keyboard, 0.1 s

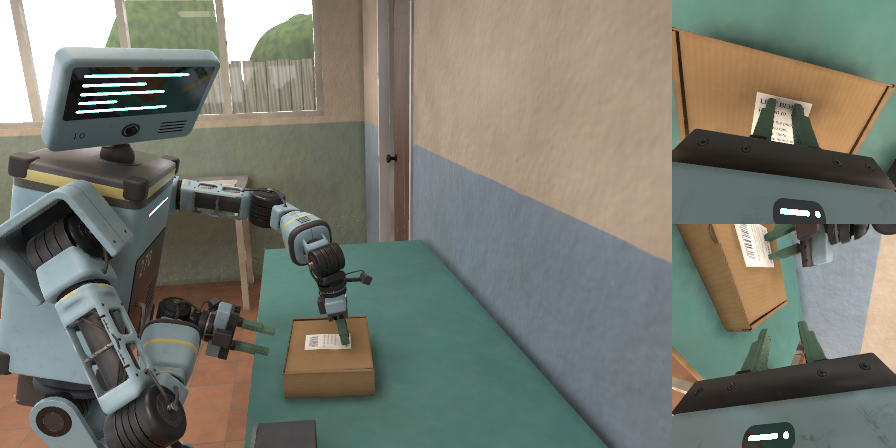R -174 550 1017, 94 34 8, 34 -94 4, 39. L 1 615 1149, 18 98 0, 0 0 -100, 24. Base. Camera 693, -1 27 96, 100 3 0

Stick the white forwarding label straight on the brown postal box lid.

L> a2
